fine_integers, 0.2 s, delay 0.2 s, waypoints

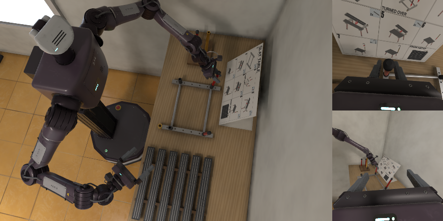R 403 -302 423, 56 82 -7, 80 -52 30, 110. L 673 271 122, 60 -14 -79, -1 -99 17, 35. Base. Camera 605 -428 1541, -13 30 -95, 98 21 -6
40272,-30186,42281,-16200,-12081,-17797,11000,67335,27074,12227,28255,641,9419,3500,0,0,0

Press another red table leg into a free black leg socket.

40175,-30198,42299,-16193,-12091,-17805,11000,63400,28733,16366,28264,632,9426,4100,47,29,-2
